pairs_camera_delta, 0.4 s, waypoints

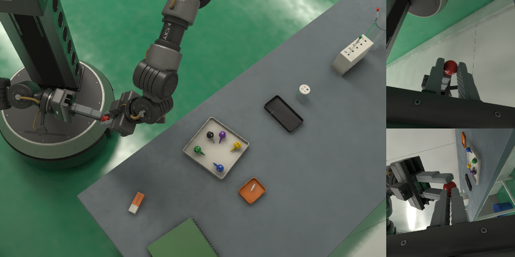R -267 -36 1209, 96 28 5, -16 38 91, 5. L -238 -25 1204, -69 15 71, -23 88 -41, 22. Camera 1246, 7 -41 -91

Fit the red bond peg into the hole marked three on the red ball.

R: position x=-21 y=-6 z=-1 rotation rx=+0.0 ry=+0.0 rz=-0.1 grip=-5 | L: position x=+1 y=+1 z=+0 rotation rx=-0.1 ry=+0.1 rz=-0.2 grip=-22
